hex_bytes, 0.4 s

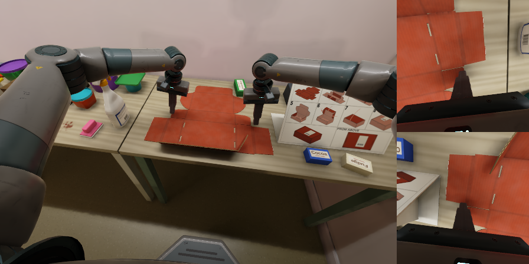R 263 532 514, 13 99 -4, -98 14 15, 0. L -127 535 592, -15 99 2, -98 -15 15, 0. Base. Camera 1349, 0 76 65, 100 0 0

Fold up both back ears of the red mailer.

78C7E88128377F7804FFF7E584F80B7FE7F57FDFF7800800800
